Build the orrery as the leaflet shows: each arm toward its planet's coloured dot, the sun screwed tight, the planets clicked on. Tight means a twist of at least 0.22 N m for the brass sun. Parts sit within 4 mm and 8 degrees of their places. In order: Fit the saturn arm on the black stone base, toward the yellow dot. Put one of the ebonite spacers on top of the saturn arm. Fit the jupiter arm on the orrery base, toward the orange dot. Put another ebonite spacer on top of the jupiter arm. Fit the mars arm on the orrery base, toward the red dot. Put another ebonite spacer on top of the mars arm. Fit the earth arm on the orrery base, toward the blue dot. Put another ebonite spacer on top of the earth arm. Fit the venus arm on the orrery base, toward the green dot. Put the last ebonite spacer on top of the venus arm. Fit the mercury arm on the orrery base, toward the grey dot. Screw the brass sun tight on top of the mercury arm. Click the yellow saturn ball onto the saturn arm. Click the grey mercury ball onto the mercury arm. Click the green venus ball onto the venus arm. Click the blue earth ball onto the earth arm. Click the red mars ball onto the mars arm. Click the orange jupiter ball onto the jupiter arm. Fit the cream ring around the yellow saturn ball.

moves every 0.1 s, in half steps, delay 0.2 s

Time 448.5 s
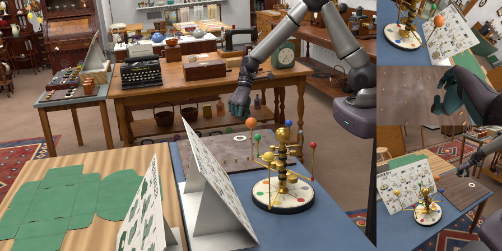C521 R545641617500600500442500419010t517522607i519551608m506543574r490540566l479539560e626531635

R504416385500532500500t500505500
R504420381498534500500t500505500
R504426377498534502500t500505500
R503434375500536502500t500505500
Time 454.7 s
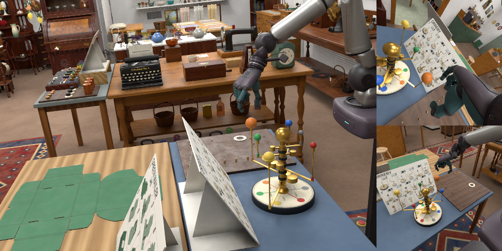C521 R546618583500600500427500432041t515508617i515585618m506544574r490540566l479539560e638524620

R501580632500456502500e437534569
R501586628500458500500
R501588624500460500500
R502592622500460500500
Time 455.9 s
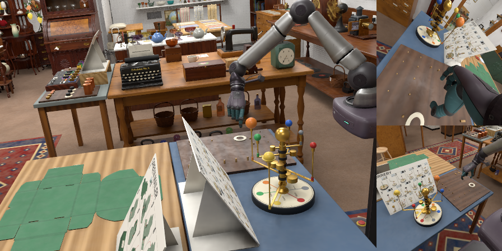C521 R545657642500600499486499401041t515508617i515585618m506544574r490540566l479539560e610552656

R501568570502476500500
R503548540
hold
hold
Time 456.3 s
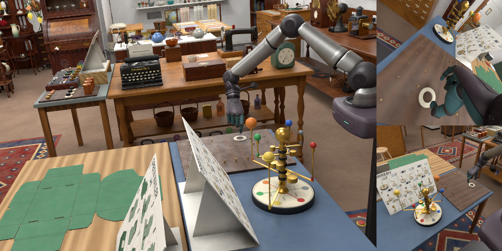C521 R545670658500600499503499400041t515508617i515585618m506544574r490540566l479539560e604564663

hold
R500502500
hold
hold
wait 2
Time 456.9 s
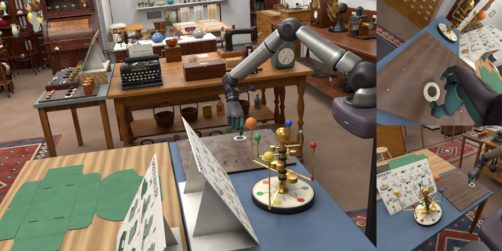C521 R545672658500600500504500400041t515508617i515585618m506544574r490540566l479539560e604565664

hold
hold
R502500496
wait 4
R504518498
R504536498
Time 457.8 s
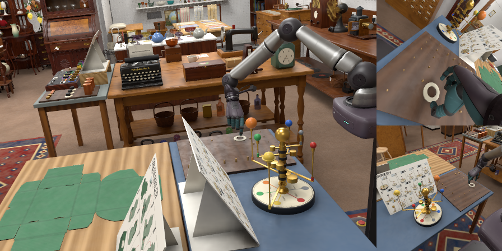C521 R545671658500600500504500400041t515508617i515585618m506544574r490540566l479539560e604565663

R504548500
R502548500500500502500
R502534500
hold
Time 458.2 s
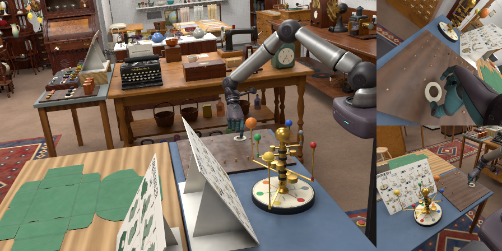C521 R545676658500600500504500400041t515508617i515585618m506544574r490540566l479539560e602569665

hold
hold
R502508498t500503497i501495493
R502510498t500505492
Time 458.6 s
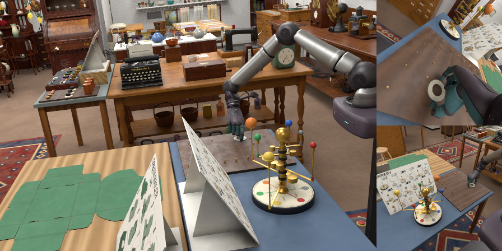C521 R545679658499600500504500400041t515508617i515585618m506544574r490540566l479539560e602570665

R502512498i501496493
R502510498t500504493i500496495
Rt501504496i501496496
R502504500t501505498i501496498
